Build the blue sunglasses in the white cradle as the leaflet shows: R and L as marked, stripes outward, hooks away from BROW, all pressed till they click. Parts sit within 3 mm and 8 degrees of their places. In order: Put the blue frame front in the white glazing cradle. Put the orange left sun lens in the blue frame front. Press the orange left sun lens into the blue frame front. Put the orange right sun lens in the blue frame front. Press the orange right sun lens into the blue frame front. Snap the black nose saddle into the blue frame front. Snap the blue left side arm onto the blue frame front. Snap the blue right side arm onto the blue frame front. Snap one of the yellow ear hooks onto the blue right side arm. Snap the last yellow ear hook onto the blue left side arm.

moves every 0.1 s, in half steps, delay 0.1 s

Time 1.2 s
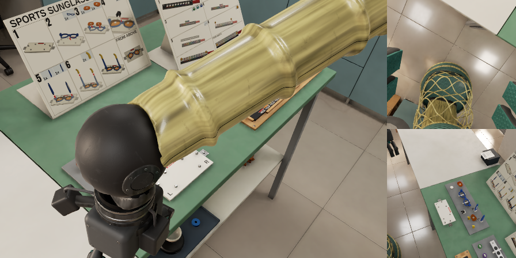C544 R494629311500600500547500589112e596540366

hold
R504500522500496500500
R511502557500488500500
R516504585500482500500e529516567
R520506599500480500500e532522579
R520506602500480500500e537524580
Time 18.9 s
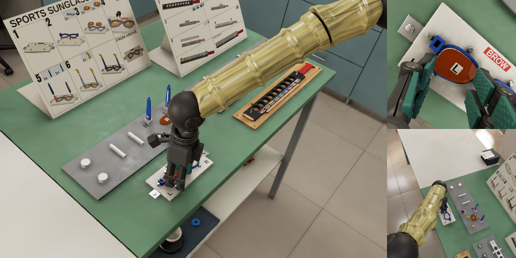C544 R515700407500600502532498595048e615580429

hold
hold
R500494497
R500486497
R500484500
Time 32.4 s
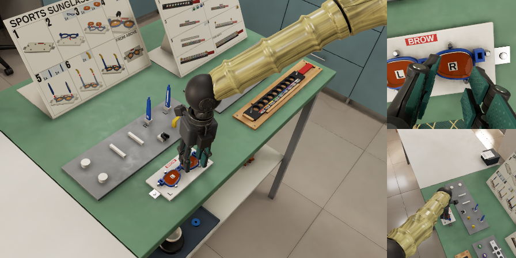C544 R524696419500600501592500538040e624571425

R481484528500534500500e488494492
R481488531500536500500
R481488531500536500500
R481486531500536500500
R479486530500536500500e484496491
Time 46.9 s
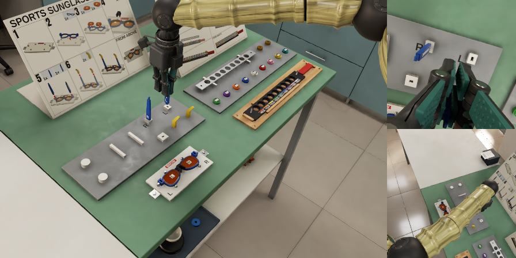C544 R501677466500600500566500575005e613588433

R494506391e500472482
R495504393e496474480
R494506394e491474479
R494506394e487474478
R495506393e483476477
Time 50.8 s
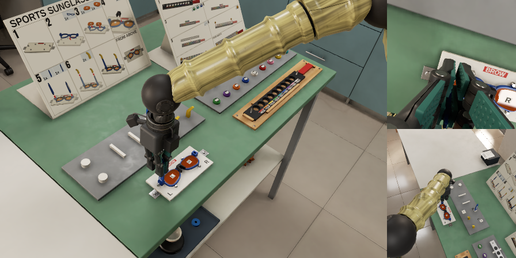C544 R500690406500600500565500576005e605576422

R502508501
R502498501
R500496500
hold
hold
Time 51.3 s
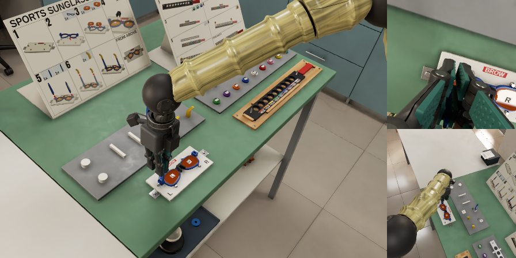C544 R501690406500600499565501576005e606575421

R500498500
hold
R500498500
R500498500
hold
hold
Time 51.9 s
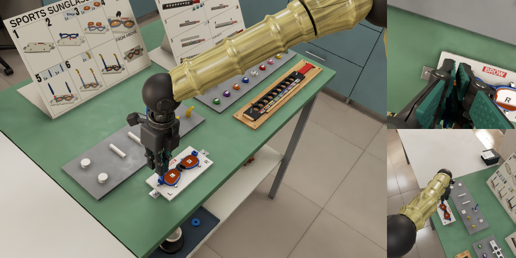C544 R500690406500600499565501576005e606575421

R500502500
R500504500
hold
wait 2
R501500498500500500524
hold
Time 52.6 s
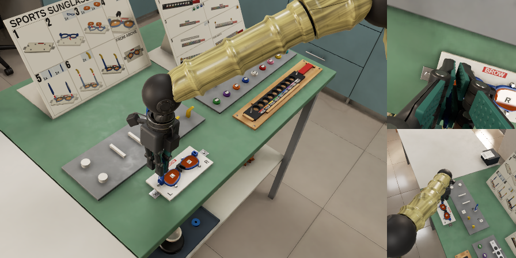C544 R500690406500600499565501576005e605575421

hold
hold
hold
hold
R500482500
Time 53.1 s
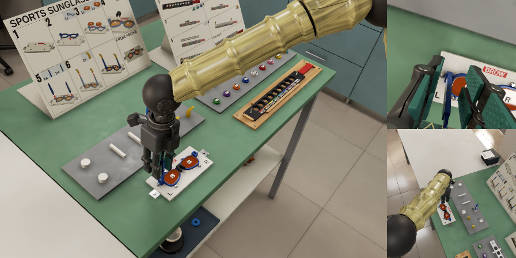C544 R501690406500600499565501576030e606575421

R500450500e518486495
R500422500e528478492
R499406504e529474491
R494408522e525478493
R488422548501500498500e517492499
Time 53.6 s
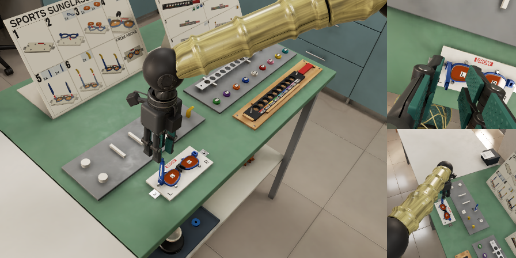C544 R500672407499600499565501576030e611570420

R482450572e505508510
R479482591e494522516
R477504599e486532519
R477514599e480536520
R478518598e477536520
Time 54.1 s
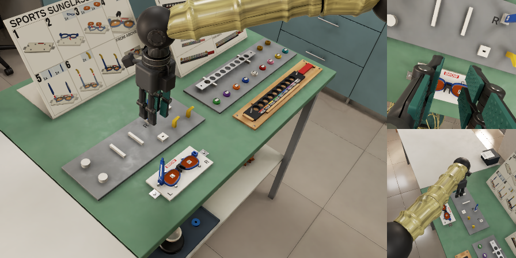C544 R495664430500600499565501576030e612574423

R477518599e474538517
R477518599e471540515
R477520599e467542514
R480524586e468540512
R486534565e472536510
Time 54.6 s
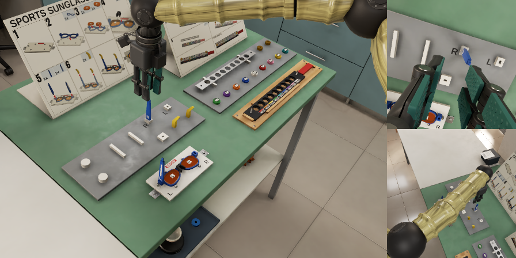C544 R489669457500600499565501576030e604585427

R490534539e482526508
R495522514e492512503
R499510502e499504502
hold
hold
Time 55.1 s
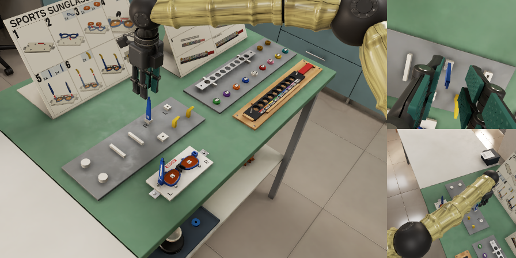C544 R488675464500600500565500576030e600591429

hold
hold
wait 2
R500500497
hold
R500498497
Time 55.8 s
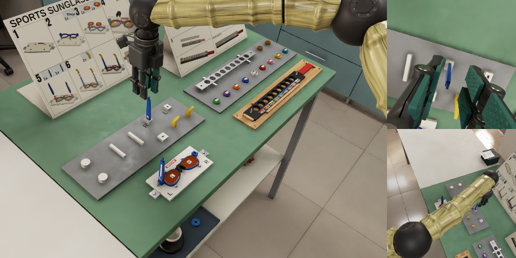C544 R488675464500600500565500576030e600591429

hold
hold
R500528500
R498556499500502500500
R498566499
R501558498e494524510
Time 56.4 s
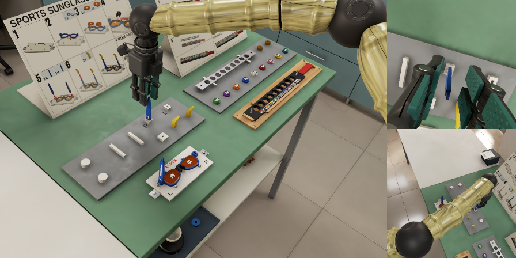C544 R487683464500600500566500575030e599593430

R503536497e498518509
R500518497e499508504
R498508499e499502502
hold
R501498498
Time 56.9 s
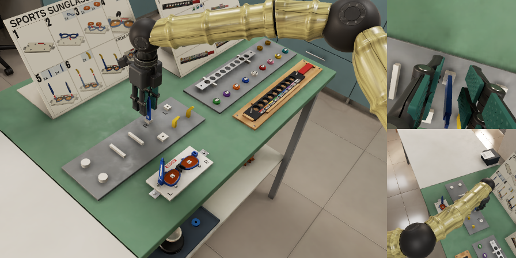C544 R488691464500600500566500575030e598596431

hold
hold
hold
R500500500500500500470
hold
hold
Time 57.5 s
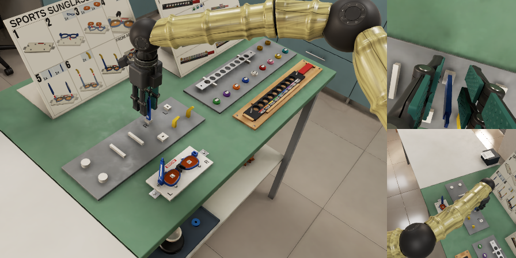C544 R488691464500600500566500575024e598596431

hold
hold
hold
R500484497
R500458497
R513446485
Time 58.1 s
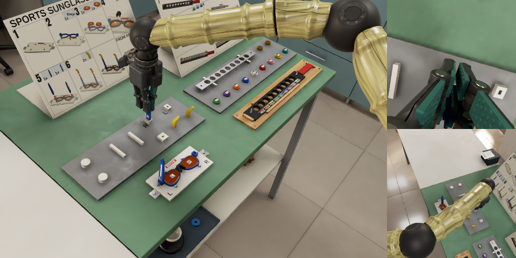C544 R488690464500600500566500575005e598596431

R536458465e547466501
R556474451e564464506
R566490443e569466507
R568498437e567470505
R568500434e565472504
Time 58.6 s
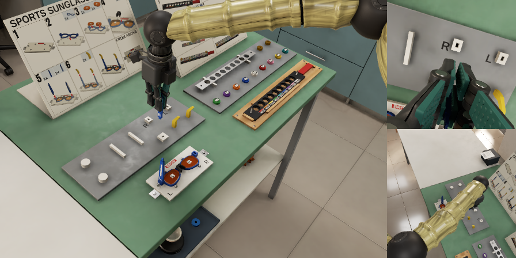C544 R499681455499600500566500575005e611586431

R569500436e564474503
R571500434e565478501
R561508445e552486501
R545522460500498497500e531496504
R525528474
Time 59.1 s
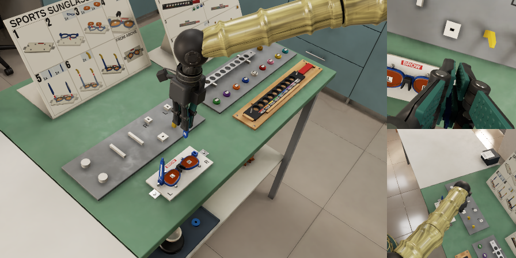C544 R517681438499600500566500575005e629580432

R509522489
R503510497
hold
hold
hold
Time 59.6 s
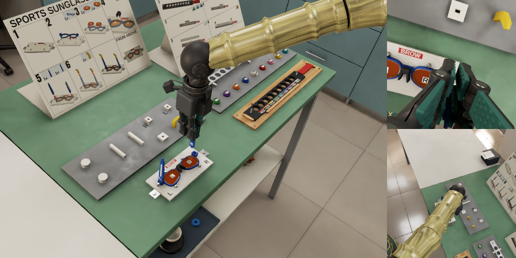C544 R520686434501600500565499576005e630580432

R509504489
R517508483
R513506488
R504506495
R498508499
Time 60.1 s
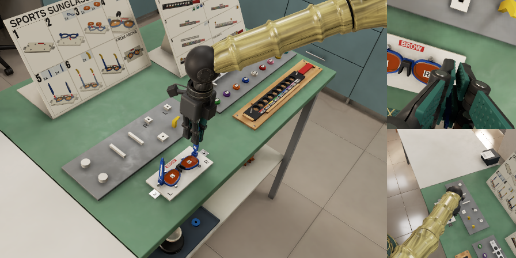C544 R523687432500600500565499576005e632579432

R498510499
R501510498
R501510498
R498508499
hold
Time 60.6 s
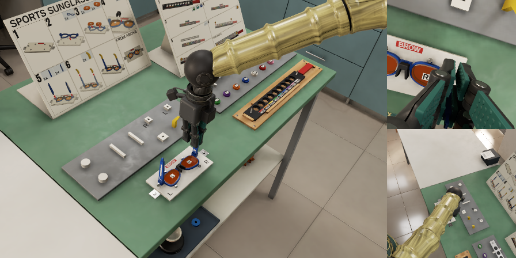C544 R523690432501600500565499576005e631580433

R500502500
hold
hold
R500508500
R498514499e498508506
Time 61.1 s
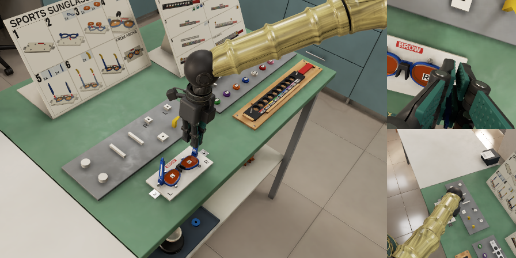C544 R523690432501600500565500576005e631580433

R498518499
R500520500
R500520500
R500518500
R500508500
R500498500
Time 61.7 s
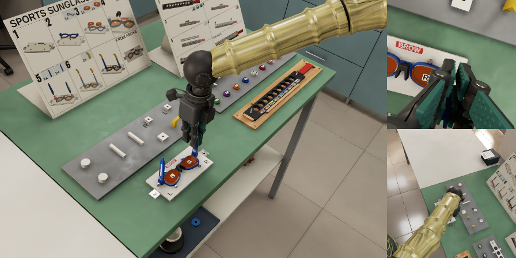C544 R523690432501600500565499576005e631581433

R500496500
hold
hold
hold
R500500500
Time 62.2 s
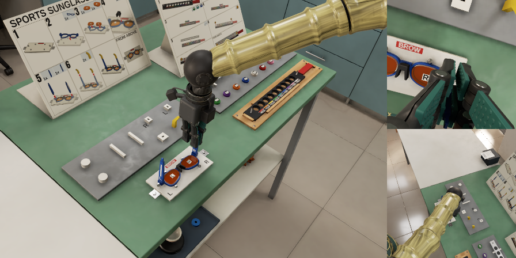C544 R523690432501600500565499576005e631580433

R500502500
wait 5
R500502500
hold
hold
R500502500500500500524
hold
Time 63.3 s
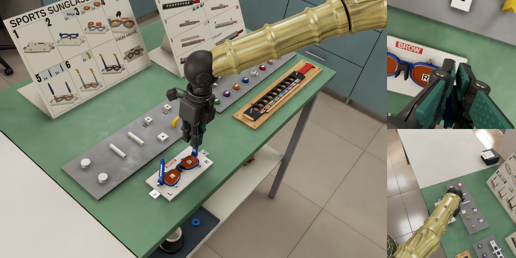C544 R523690432501600500565500576005e631580433

hold
hold
R500482497
R500454497e514488493
R500428500e522482490
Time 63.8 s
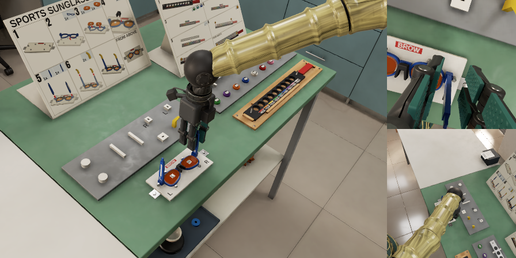C544 R523689432501600500565500576030e631580433

R500414503e525476487
R497416519e520480489
R493432544e511492496
R490464566e500508506
R488504580e488522514
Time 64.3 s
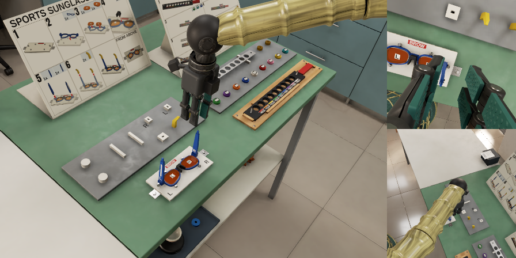C544 R522668437500600500565500576030e637576430

R486532586e480532520
R486542586e477536520
R487546585e476536519
R489546583e476538519
R491546572
